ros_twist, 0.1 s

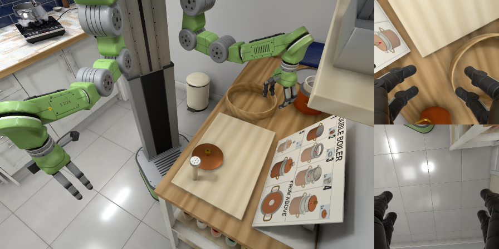R 423 -488 1052, 0 0 -100, 91 42 0, 126, tips 18 -74 147, 18 74 147, -18 74 147, -18 -74 147. L 490 336 1043, 0 2 -100, -100 2 0, 71, tips 19 49 147, 18 -38 147, -18 -37 147, -18 39 147. Base. Camera 886 -334 1614, -60 34 -72, 52 86 -2

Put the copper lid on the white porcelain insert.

right_twist: {linear: {x: 0.000, y: 0.000, z: 0.000}, angular: {x: 0.00, y: 0.00, z: 0.00}}
right_gripper: {position: 0.126}
right_thumb: {thumb_x: 0.000, thumb_y: 0.000, thumb_z: 0.000}
right_index: {index_x: 0.000, index_y: 0.000, index_z: 0.000}
right_middle: {middle_x: 0.000, middle_y: 0.000, middle_z: 0.000}
right_ring: {ring_x: 0.000, ring_y: 0.000, ring_z: 0.000}
left_twist: {linear: {x: -0.009, y: -0.237, z: -0.016}, angular: {x: 0.05, y: -0.02, z: -0.14}}
left_gripper: {position: 0.056}
left_thumb: {thumb_x: 0.000, thumb_y: -0.028, thumb_z: 0.000}
left_index: {index_x: 0.000, index_y: -0.025, index_z: 0.000}
left_middle: {middle_x: 0.000, middle_y: 0.036, middle_z: 0.000}
left_ring: {ring_x: 0.000, ring_y: 0.022, ring_z: 0.000}
cmd_vel: {linear: {x: 0.000, y: 0.000}, angular: {z: 0.00}}
